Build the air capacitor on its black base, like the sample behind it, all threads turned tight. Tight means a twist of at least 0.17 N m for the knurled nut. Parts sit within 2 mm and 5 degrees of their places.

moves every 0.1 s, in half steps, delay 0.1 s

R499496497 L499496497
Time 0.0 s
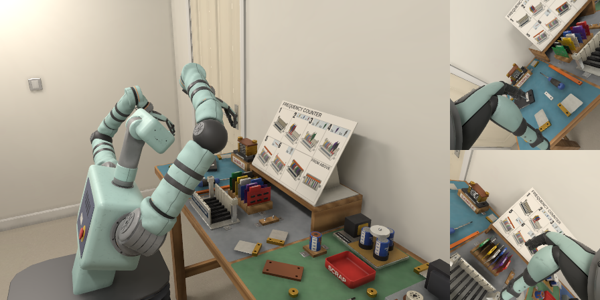C519 R495578541500600500590500543081t513490603i518589604m503590605e490563464 L430604605500600500410500457081t513510603i518411604m503410605e359611614

R497490496e494492499 L497490496
R494476495501500498500e482470491 L494476495501500498500e493480496
R490460493e473450486 L492460494e488462494
R490448493501500498500e469440486 L493450492e486446493
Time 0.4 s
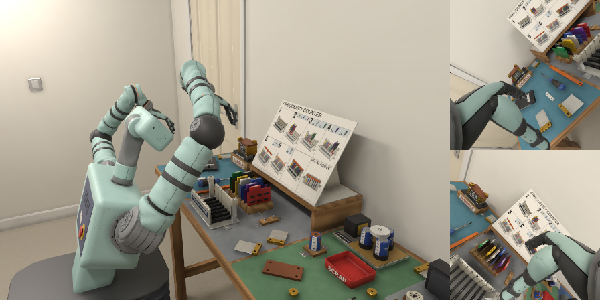C519 R494573541501600500590500543081t513490603i518589604m503590605e486556462 L429599604501600500410501457081t513510603i518411604m503410605e358606614

R495442493e469438491 L495444493e488440492
R500448496e474444493 L497446496e488442492
R503456499e479450496 L501452498e488446494
R503460499e483454498 L503458499e488450494
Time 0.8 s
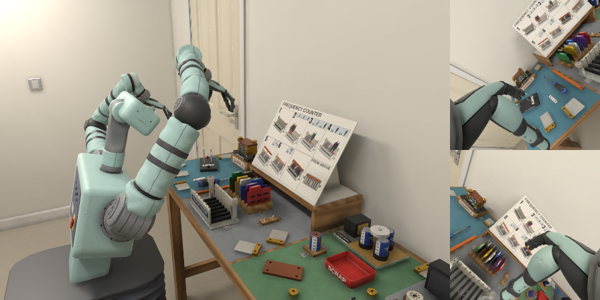C519 R493561540501600500590499543081t513490603i518589604m503590605e479543460 L429588604501600500410501457081t513510603i518411604m503410605e355593612

R501460498e486456497 L501460498e488452494
R501460498e486456497 L499458497e488452494
R502458496e485456499 L499456497e489450495
R502462496e487458500 L501460498e489450495
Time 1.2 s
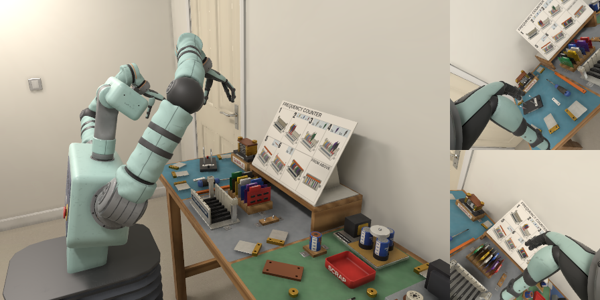C519 R494552541501600500590499543081t513490603i518589604m503590605e475533459 L429579604501600500410501457081t513510603i518411604m503410605e353582611

R503468499e488460501 L504464497e491454495
R504474500e491462500 L504472497e489458495
R507488499499500502500e496474500 L503486499500500500500e492474498
Le500492500
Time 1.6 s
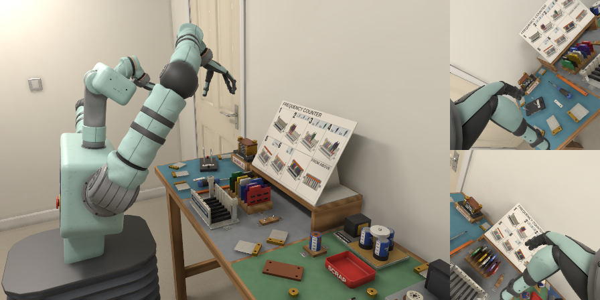C519 R495548541500600500590500543081t513490603i518589604m503590605e473525459 L430574604500600500410500457081t513510603i518411604m503410605e351573610

L501498498500500500500
hold
hold
hold
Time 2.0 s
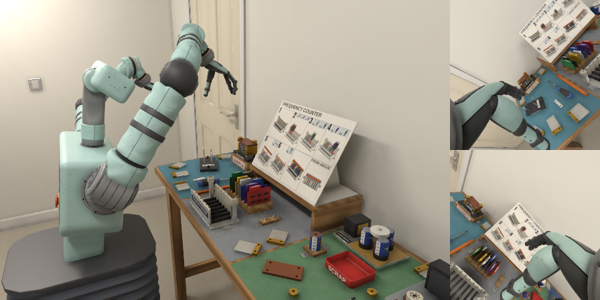C519 R495548541500600499590501543081t513490603i518589604m503590605e473525459 L430574605500600500410500457081t513510603i518411604m503410605e351573610

L497496496
L501510503500496500500
L509534514499494502500e502518505
L519556521501492503500e504528509
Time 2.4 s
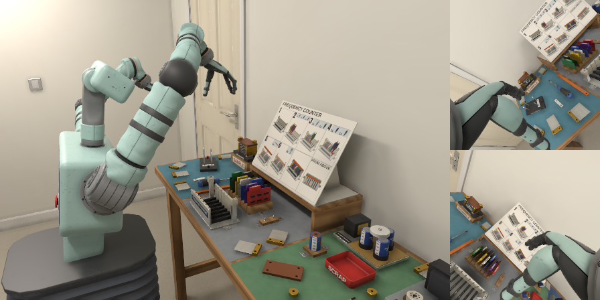C519 R495548541500600500590500543081t513490603i518589604m503590605e473525459 L431578606499600500411499455081t513510603i518411604m503410605e351575610

L526576520502492501500e502538510
L530594516500494500500e505550512
R497496496 L534602504500498500500e511552513
L537602490501502498500e514552512
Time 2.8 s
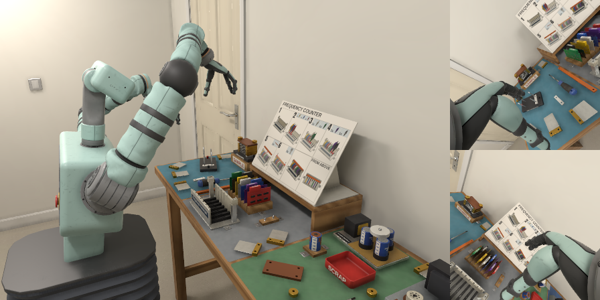C519 R495548541500600499590500543081t513490603i518589604m503590605e473525459 L438599610498600500413498451081t513510603i518411604m503410605e352585613

L537596476501508498500e519550512
Re500504504 L534582468501512498500e522548509
L528562467501512498500e520540508
L518538473499508497500
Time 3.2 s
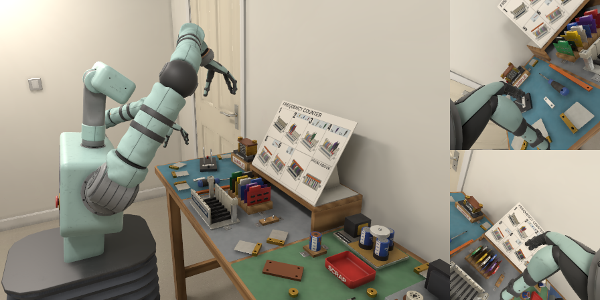C519 R495548541500600499590500543081t513490603i518589604m503590605e473525459 L446618605499600500409499458081t513510603i518411604m503410605e356594615

L506516483499504497500
L502502492
hold
hold
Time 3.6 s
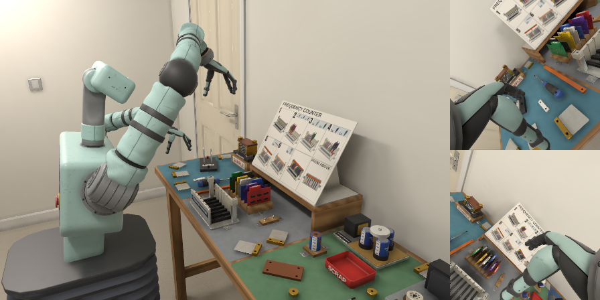C519 R495548541500600499590500543081t513490603i518589604m503590605e473525459 L447620603500600500409500459081t513510603i518411604m503410605e357596615

hold
hold
L497494496
L496492495
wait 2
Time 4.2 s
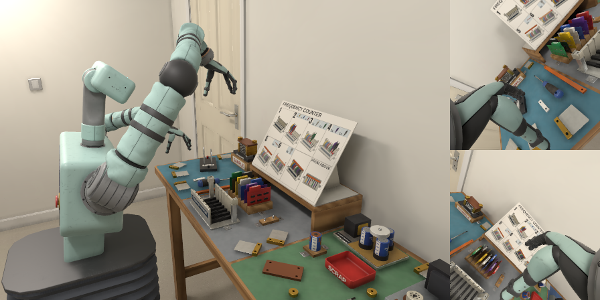C519 R495548541500600499590500543081t513490603i518589604m503590605e473525459 L447620603500600500409500459081t513510603i518411604m503410605e357595615

L499500497m500501500
L499522497t500494501i500506501m500506500
L497552496t500490501i500510501m500511500
L497584496t500488503i500508502m500505500e492574489
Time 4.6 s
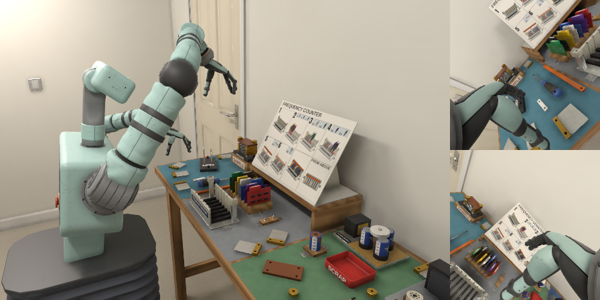C519 R495548541500600499590500543081t513490603i518589604m503590605e473525459 L447626603500600500409500459076t513505604i518417605m504416605e356600615

L499602497t500498500i500501500e491592482
L499588497t500498500i500501500m500501500
L498560495t500486500i500510500m500506500
L498528495t500502499i500500499m500502500
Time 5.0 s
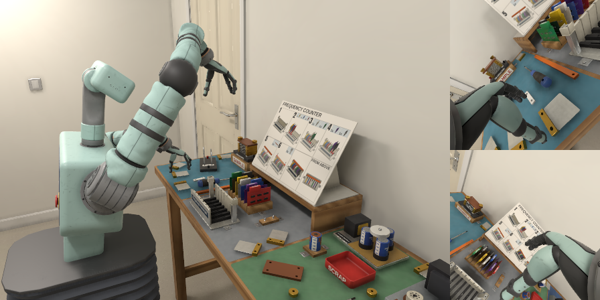C519 R495548541500600499590500543081t513490603i518589604m503590605e473525459 L447645603500600500409500459065t513498605i518422606m504420605e355615611

Lt500498500i500501500m500502500
Lt500506499i500496499
L498496499i500499500
L498498499
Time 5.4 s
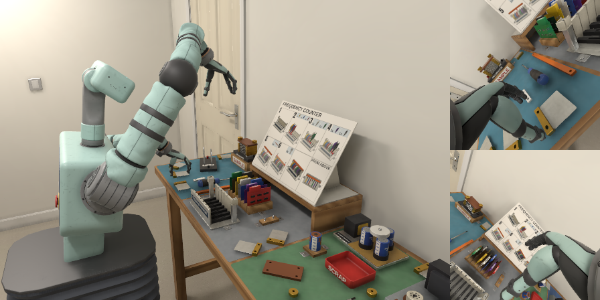C519 R495548541500600499590500543081t513490603i518589604m503590605e473525459 L447646602500600500409500459065t513499605i518422605m504421605e354616610

L497510496
L496522495
L497530496
L497534496
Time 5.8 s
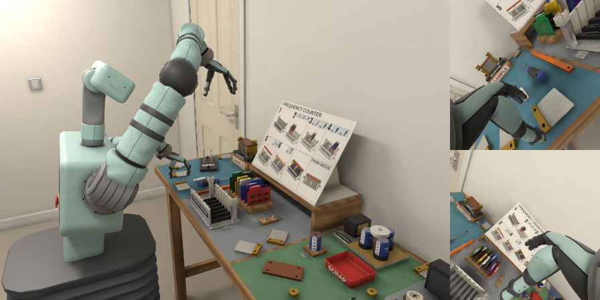C519 R495548541500600499590500543081t513490603i518589604m503590605e473525459 L446651602500600500409500459066t513500605i518421606m504421605e353620609

L497532496e495534484
L497526496
L499512497
hold
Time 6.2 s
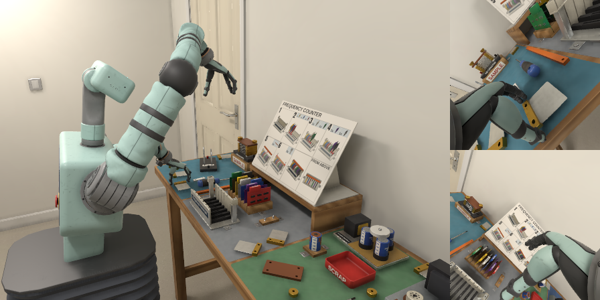C519 R495548541500600499590500543081t513490603i518589604m503590605e473525459 L446658602500600500409500459066t513500605i518421606m504421605e352625606

hold
Lt500498500i500502500m500503500
Lt500496500i500504500m500505500
Lt500496500i500504500m500505500
Lt500496500i500504500m500505500
Lt500496500i500504500m500505500
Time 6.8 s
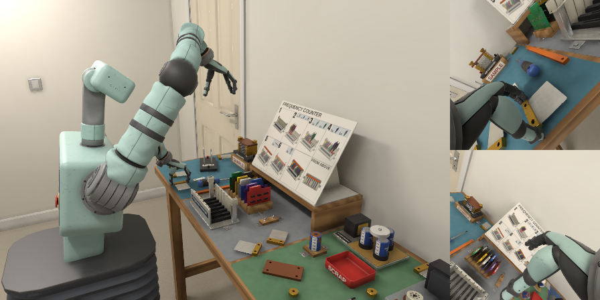C519 R495548541500600499590500543081t513490603i518589604m503590605e473525459 L446657602500600500409500459059t513497605i518425605m504426605e352625606

Lt500496500i500504500m500505500
Lt500496500i500504500m500502500
Lt500501500i500504500m500499500
Lt500497500i500502500m500502500
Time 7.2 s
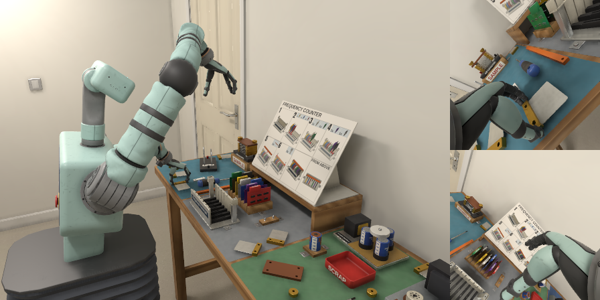C519 R495548541500600499590500543081t513490603i518589604m503590605e473525459 L446657602500600500409500459054t513495605i518429605m504428605e352625606

Lt500489500i500506500m500505500
Lt501480498i500510499m500507499
Lt501479498i500511499
Lt501479498i500512499m500508499
Li499513499
hold
Lm500508498
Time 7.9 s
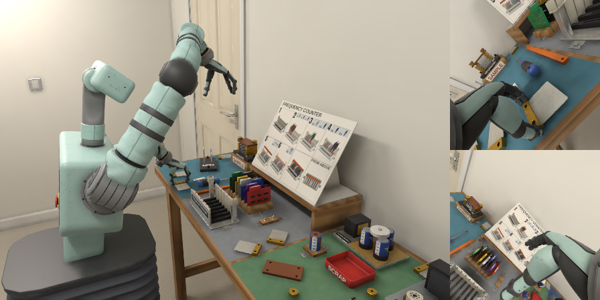C519 R495548541500600499590500543081t513490603i518589604m503590605e473525459 L446657602500600500409500459051t513493605i518430605m504430606e352625606

hold
L498494499
L498474499
L500446500
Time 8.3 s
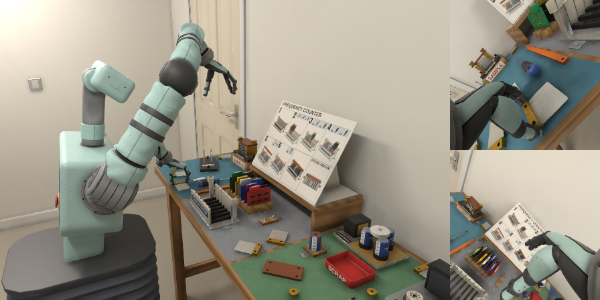C519 R495548541500600499590500543081t513490603i518589604m503590605e473525459 L446657602500600500409500459051t513493605i517430605m503430605e353623607

L508418511501502498500
L516400526500504500500e522436532
L531408554500510500500e535450527
L545430579500514500500e543472522
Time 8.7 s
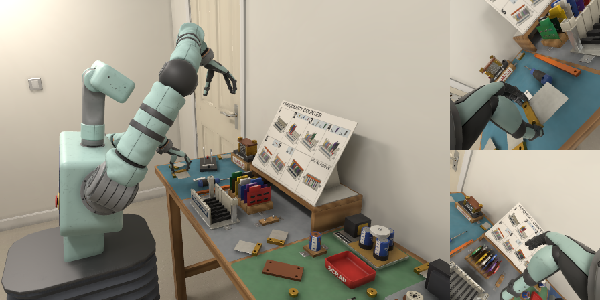C519 R495548541500600499590500543081t513490603i518589604m503590605e473525459 L449639607500600500408500462051t513493605i517430605m503430605e357611613

L552454596500516500500e554492517
L553468603501518498500e561506513
L549476606501518498500e571510511
L546480607503518499500e580510510
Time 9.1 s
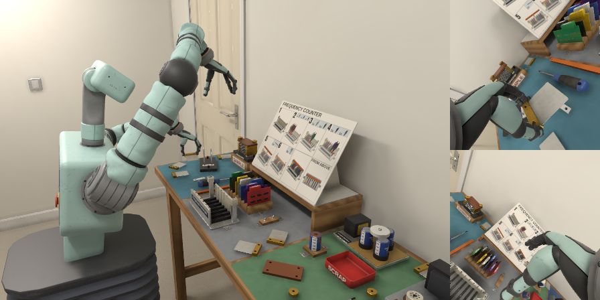C519 R495548541500600499590500543081t513490603i518589604m503590605e473525459 L460630629500600499403500474051t513493605i517430605m503430605e371610616

L544478611503518499500
L540480610503518499500
L536490609503518499500
L531502597504516500500
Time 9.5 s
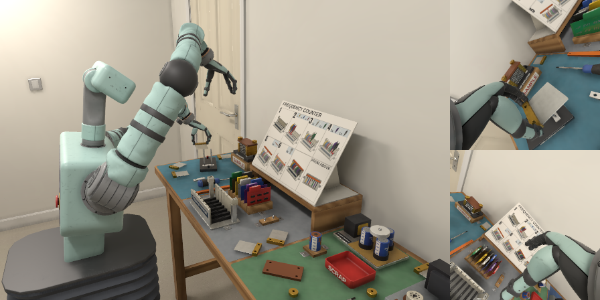C519 R495548541500600499590500543081t513490603i518589604m503590605e473525459 L470626654500600498401500488051t513493605i517430605m503430605e392608617

L520522557504510500500
L508534520
L501524503
hold
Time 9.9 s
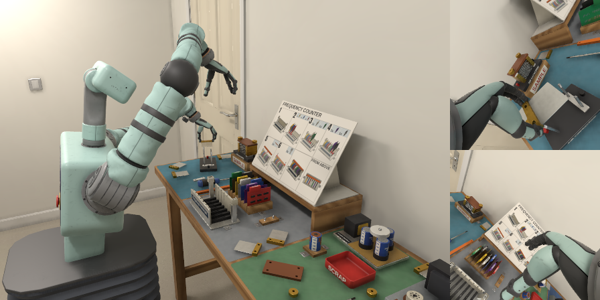C519 R495548541500600499590500543081t513490603i518589604m503590605e473525459 L474632665501600499400501494051t513493605i517430605m503430605e401606616

hold
hold
hold
hold
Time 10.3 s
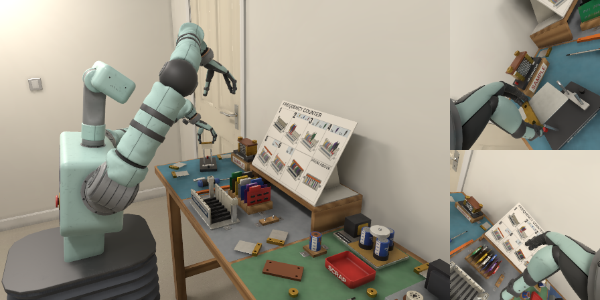C519 R495548541500600499590500543081t513490603i518589604m503590605e473525459 L474632665501600500400501494051t513493605i517430605m503430605e401607616

L499500497496500503500
L500504496492500503500
L500506496t500479497i500512499m500507499
L500506496497500501500
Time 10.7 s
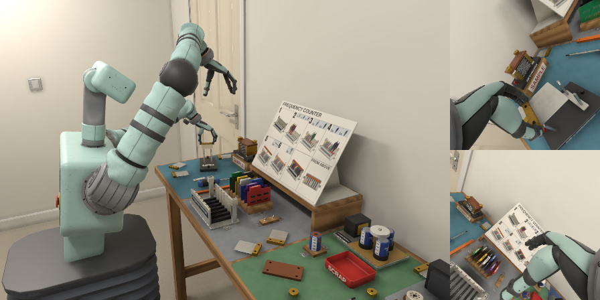C519 R495548541500600499590500543081t513490603i518589604m503590605e473525459 L474633665499600496400499494051t513493605i517430605m503430605e403606616

L498504495
L498504495
hold
hold
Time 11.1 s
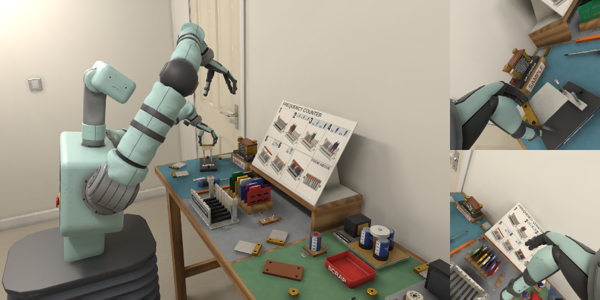C519 R495548541500600499590500543081t513490603i518589604m503590605e473525459 L474635665499600495400499494051t512493605i517430606m503430605e403607615

hold
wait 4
L498502495
L498510495
L497514496
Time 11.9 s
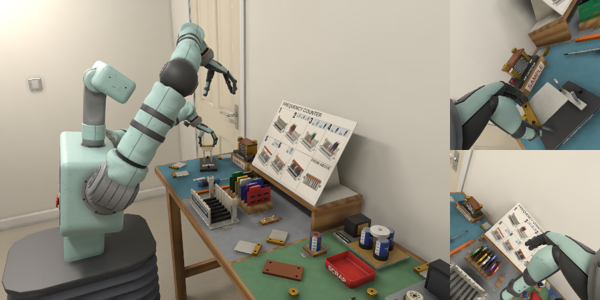C519 R495548541500600499590500543081t513490603i518589604m503590605e473525459 L474637665499600495400499494051t512493605i517430606m503430605e403607615

L497516496
L497526496
L497540496
L498548495
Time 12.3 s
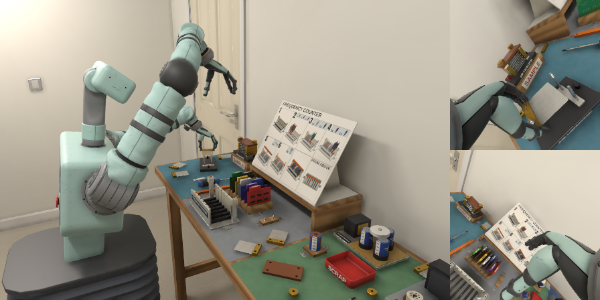C519 R495548541500600499590500543081t513490603i518589604m503590605e473525459 L474644665499600495400499494051t512493605i517430606m503430605e403611615

L500544496
L499532497
L498520495
L498506495
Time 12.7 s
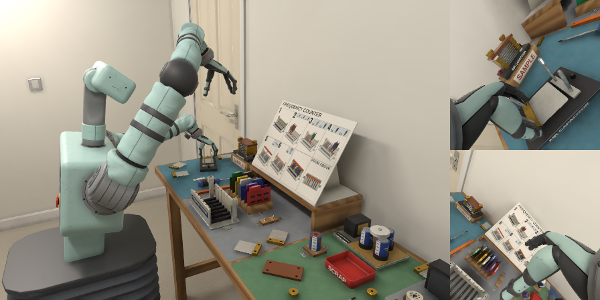C519 R495548541500600499590500543081t513490603i518589604m503590605e473525459 L474653665499600495400499494051t512493605i517430606m503430605e403614613

hold
hold
hold
Lt501490500i500506500m500504500
Lt500499500i500500501m500500501
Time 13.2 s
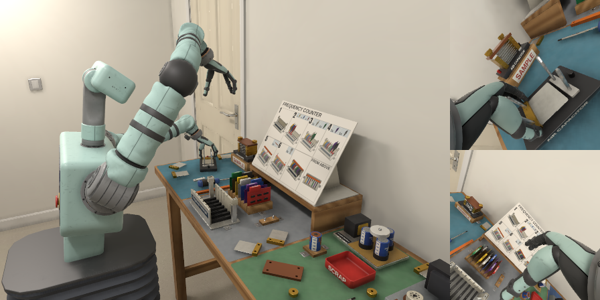C519 R495548541500600499590500543081t513490603i518589604m503590605e473525459 L474653665499600496400499494051t512493605i517430606m503429605e403614613

Lt500501500i500499500m500499500
Lt500501500i500499500m500498500
Lt500502500i500498499m500498499
Lt500502500i500497500m500497500
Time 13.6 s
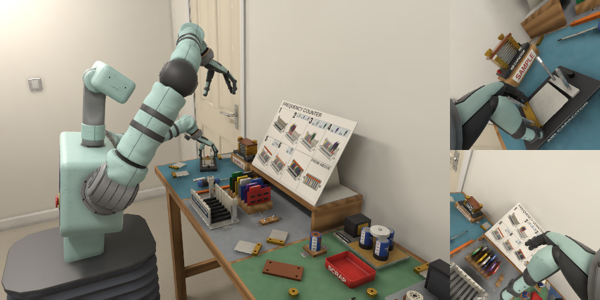C519 R495548541500600499590500543081t513490603i518589604m503590605e473525459 L474653665499600496400499494056t512496605i517427606m503427605e403614613

Lt500506500i500494500m500494500
hold
Lt501505500
hold
hold
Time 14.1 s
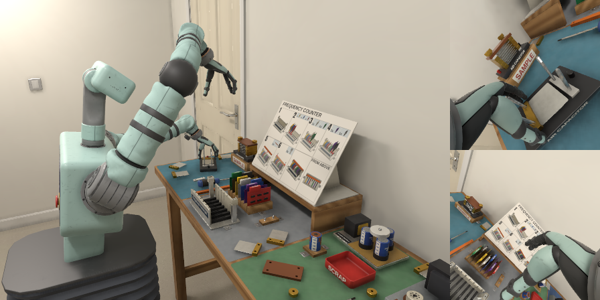C519 R495548541500600499590500543081t513490603i518589604m503590605e473525459 L474653665499600495400499494068t513503604i517422606m503422606e403614613

Lm501500500
L499482497t500499500
L499458497t500498500
L498424495t500497500
L496392494
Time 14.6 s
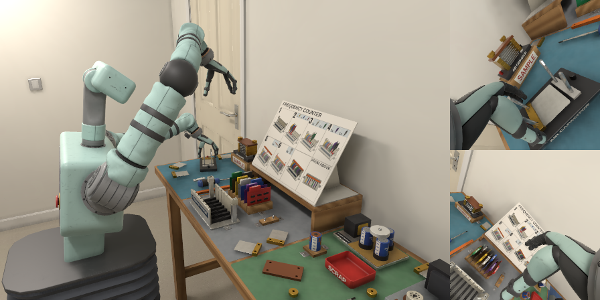C519 R495548541500600499590500543081t513490603i518589604m503590605e473525459 L474647665499600495400499494067t513502604i517422606m504422606e403611614

L475390487500510500500
L439412475503526499500
L406444465503540499500
L384474458503550499500
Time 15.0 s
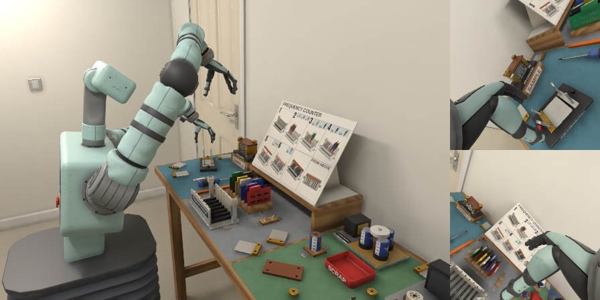C519 R495548541500600500590500543081t513490603i518589604m503590605e473525459 L466627662499600497400499507066t513500604i517422606m504422606e392606618

L377498455501554498500
L378518453501554498500
L396544458500546500500
L424578468500534500500
